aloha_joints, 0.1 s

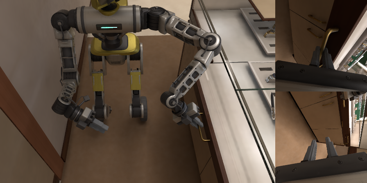R joints 21 1 -5 97 -125 86 -146, 495 -32 765, 27 81 -51, 13 50 86, 26. L joints 93 48 -121 98 51 -92 55, 481 397 746, 20 70 -69, -1 70 71, 10. Torso joints 274. Camera 1000 103 1631, -64 2 -77, 4 100 -1
[1.628, 0.840, -2.114, 1.719, 0.884, -1.599, 0.961, 0.09, 0.363, 0.021, -0.084, 1.693, -2.183, 1.497, -2.549, 0.24, 0.274]

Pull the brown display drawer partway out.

[1.611, 0.725, -2.086, 1.726, 0.942, -1.663, 1.038, 0.00, 0.363, 0.021, -0.083, 1.693, -2.182, 1.497, -2.550, 0.24, 0.274]
